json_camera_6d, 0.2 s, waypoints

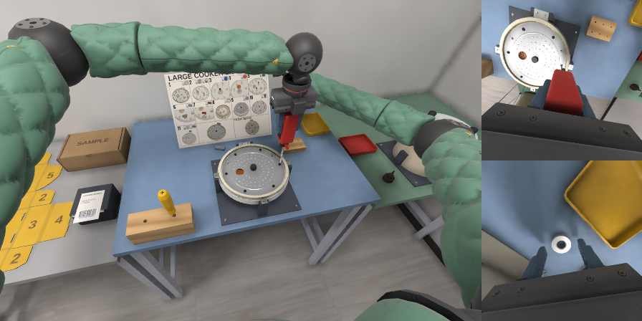R 226 -180 1022, 0 67 74, 93 27 -25, 60. L 137 -98 647, 0 66 75, 98 -16 14, 42. Base. Head -10 48. Camera 682, 0 -67 -75
{"right": {"position": [0.226, -0.180, 1.022], "rotation": [0.365, -0.694, 0.621, 0.931, 0.271, -0.245], "gripper": 0.060}, "left": {"position": [0.137, -0.098, 0.647], "rotation": [-0.216, -0.731, 0.647, 0.976, -0.164, 0.141], "gripper": 0.042}, "base": [0.000, 0.000, 0.000], "head": [-0.169, 0.831]}

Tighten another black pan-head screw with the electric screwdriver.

{"right": {"position": [0.226, -0.180, 1.021], "rotation": [0.364, -0.694, 0.621, 0.931, 0.270, -0.244], "gripper": 0.060}, "left": {"position": [0.138, -0.094, 0.649], "rotation": [-0.223, -0.730, 0.646, 0.975, -0.170, 0.145], "gripper": 0.032}, "base": [0.000, 0.000, 0.000], "head": [-0.184, 0.818]}
